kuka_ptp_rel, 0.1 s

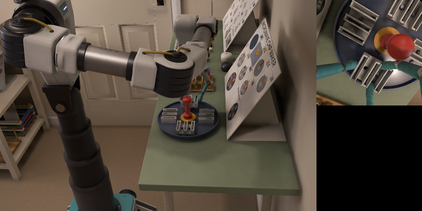R joints 78 10 -91 90 -103 86 85, 428 116 913, 1 0 -100, -100 8 -1, 44, tips 0 -31 199, 23 15 199, -23 15 199. Torso joints 430. Base. Camera 477 -1017 1680, -13 81 -57, 99 9 -9

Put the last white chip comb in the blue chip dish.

PTP_REL {A1 -0.31, A2 0.08, A3 -0.23, A4 0.02, A5 -0.30, A6 -0.29, A7 0.02}
GRIP(29.8)
